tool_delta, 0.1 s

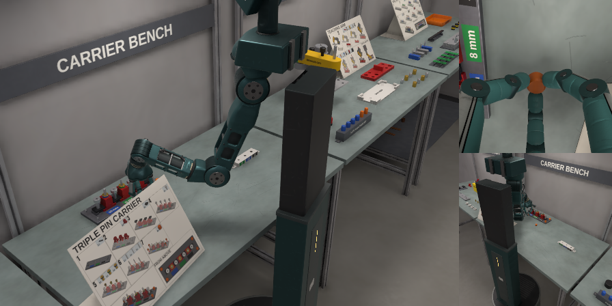R -335 1087 1491, 0 100 0, 47 0 -88, 16, tips 0 -16 151, 15 9 152, -13 8 152. Base. Camera 1174, -1 52 85, 100 1 0

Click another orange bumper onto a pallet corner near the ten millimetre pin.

R501501499500500501485t500511494i483491490m517491490 B509500511
